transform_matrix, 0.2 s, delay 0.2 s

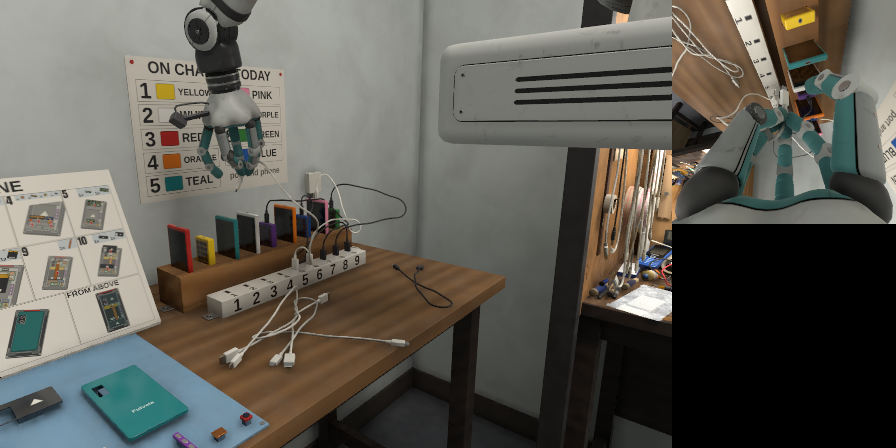R 690 28 261, 6 -24 -97, 37 -90 25, 1, tips 0 -6 145, 48 -15 147, 6 5 144, -4 9 146, -9 -1 146. Base. Camera -31 560 354, 65 -72 -23, -74 -67 -1
matrix: 0.928 0.368 0.062 0.690 0.371 -0.896 -0.243 0.028 -0.034 0.249 -0.968 0.261; gripper: 0.001; thumb: 0.000 -0.006 0.145; index: 0.048 -0.015 0.147; middle: 0.006 0.005 0.144; ring: -0.004 0.009 0.146; little: -0.009 -0.001 0.146
base: 0.000 0.000 0.000

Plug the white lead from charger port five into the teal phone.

matrix: 0.952 0.298 0.065 0.746 0.304 -0.917 -0.258 0.039 -0.017 0.266 -0.964 0.221; gripper: 0.000; thumb: 0.000 0.008 0.134; index: 0.048 -0.015 0.146; middle: -0.003 -0.004 0.135; ring: 0.002 -0.003 0.137; little: 0.004 0.001 0.139
